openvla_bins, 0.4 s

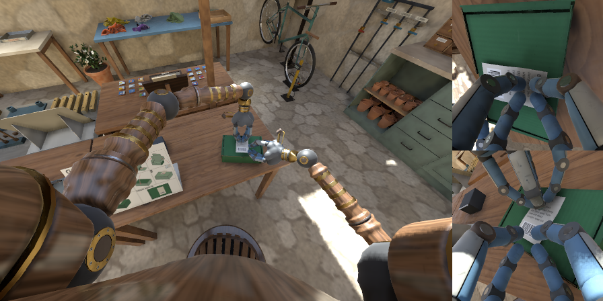R 148 -10 847, -72 -16 68, 43 67 61, 23, tips 0 -21 179, 21 0 178, 0 21 178, -21 0 179. L 94 -73 928, -1 81 59, -68 -44 59, 15, tips 0 17 178, 17 0 179, 0 -17 179, -18 1 179. Base. Camera 1626, 0 -56 -83

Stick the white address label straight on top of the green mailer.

140 137 113 128 128 129 37 128 127 127 128 128 128 128 129 127 126 128 128 128 128 128 128 128 128 32 128 128 128 128 128 128 128 128 128 128 128 128 128 128 128
